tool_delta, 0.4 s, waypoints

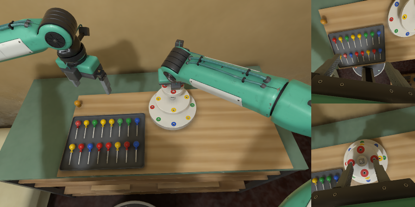R 35 533 446, -1 90 44, 100 0 2, 49. L -239 439 367, 0 100 0, 95 0 -31, 110. Base. Camera 763, -6 83 55, 100 7 0

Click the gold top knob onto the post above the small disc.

R416541437500500500513 L517431558500500500484 B500500500
